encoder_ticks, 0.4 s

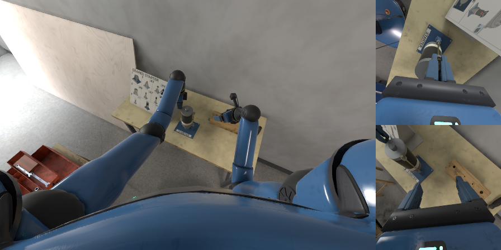R joints 12 2 124 20 -94 151, 525 -233 292, 56 22 -80, 40 -92 2, 80. L joints -20 45 54 0 -100 -79, 647 5 241, 0 0 -100, 99 -16 0, 9. Torso joints 832. Base. Camera 99 -4 922, 51 -4 -86, -7 -100 0
2184,2067,3462,2271,983,3765,80,1815,2564,2667,2048,915,1151,9,832,0,0,2048

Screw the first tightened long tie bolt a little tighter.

2185,2066,3464,2272,982,3765,80,1814,2563,2670,2049,909,897,0,832,0,0,2048
